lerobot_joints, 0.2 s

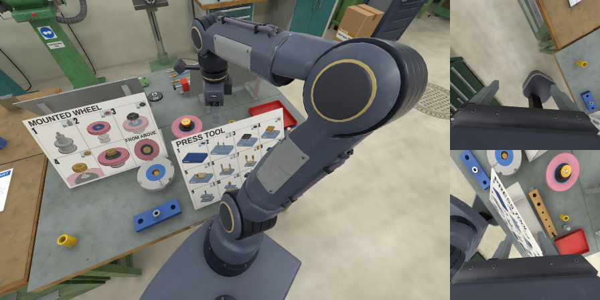R joints 29 -10 11 103 -18 81 -53, 301 -377 337, -1 -1 -100, 60 -80 0, 54. L joints 10 6 -22 84 -15 80 -6, 359 480 327, 0 0 -100, 42 -91 0, 110. Torso joints 586. Base. Head -52 55. Camera 16 -56 739, 36 -45 -82, -78 -62 0
{"right_j1.pos": 29.1, "right_j2.pos": -10.5, "right_j3.pos": 10.7, "right_j4.pos": 103.2, "right_j5.pos": -17.8, "right_j6.pos": 81.3, "right_j7.pos": -53.2, "right_grip.pos": 49, "left_j1.pos": 10.0, "left_j2.pos": 5.6, "left_j3.pos": -22.0, "left_j4.pos": 83.7, "left_j5.pos": -15.0, "left_j6.pos": 80.5, "left_j7.pos": -5.5, "left_grip.pos": 100, "t1.pos": 585.9, "forward.pos": 0.0, "left.pos": 0.0, "turn_left.pos": 0.0, "pan.pos": -51.7, "tilt.pos": 54.7}

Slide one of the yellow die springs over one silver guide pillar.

{"right_j1.pos": 25.2, "right_j2.pos": -8.0, "right_j3.pos": 17.0, "right_j4.pos": 105.2, "right_j5.pos": -18.0, "right_j6.pos": 79.8, "right_j7.pos": -42.6, "right_grip.pos": 49, "left_j1.pos": 10.0, "left_j2.pos": 5.6, "left_j3.pos": -22.0, "left_j4.pos": 83.6, "left_j5.pos": -15.0, "left_j6.pos": 80.5, "left_j7.pos": -5.5, "left_grip.pos": 100, "t1.pos": 585.9, "forward.pos": 0.0, "left.pos": 0.0, "turn_left.pos": 0.0, "pan.pos": -51.7, "tilt.pos": 54.7}
